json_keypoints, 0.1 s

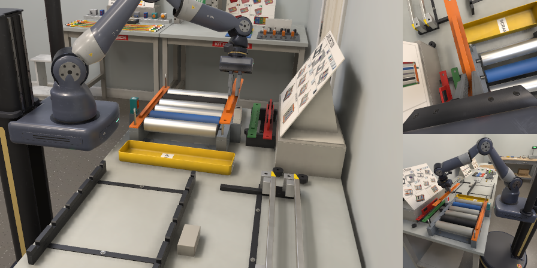R 584 132 189, 0 -43 -90, -100 0 0, 11. Base. Camera 704 -1260 666, -15 90 -42, 98 17 3
{"arm": {"points": [584.4, 183.2, 297.4, 600.2, 132.1, 188.8, 568.7, 132.1, 188.8]}, "base": [0.0, 0.0, 0.000]}

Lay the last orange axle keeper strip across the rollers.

{"arm": {"points": [575.4, 236.6, 299.6, 585.5, 185.9, 190.8, 565.5, 185.9, 190.8]}}
